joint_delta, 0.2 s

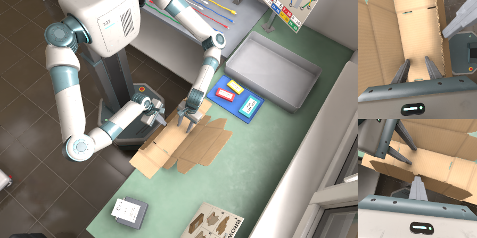R joints 70 38 -107 129 38 -67 90, 467 -85 885, 29 25 -92, 25 -95 -18, 0. L joints 54 21 -79 95 61 -75 -17, 553 -13 837, 2 -27 -96, -100 -6 0, 52. Torso joints 827. Base. Camera 851 -450 2123, -25 32 -91, 74 67 4

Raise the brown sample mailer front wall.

R506516500508522518489500 L494500496495496509492501 T498 B500500500
